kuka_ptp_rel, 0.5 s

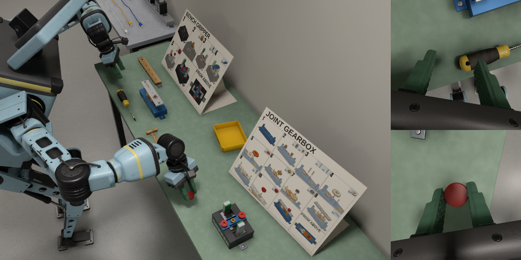R joints 135 69 -110 89 -107 80 79, 555 -552 68, 20 -33 -92, -84 -54 1, 28. L joints 121 42 -80 131 -100 91 69, 432 126 115, 29 -10 -95, -33 -94 0, 50. Torso joints 354. Base. Camera 366 -1253 1184, 19 65 -74, 96 -29 0

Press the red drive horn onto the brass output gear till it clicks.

R: PTP_REL {A1 4.90, A2 -2.09, A3 0.74, A4 15.29, A5 2.14, A6 2.98, A7 0.29}
R: GRIP(0.0)
L: PTP_REL {A1 0.07, A2 -0.05, A3 0.04, A4 0.00, A5 0.06, A6 0.06, A7 0.04}
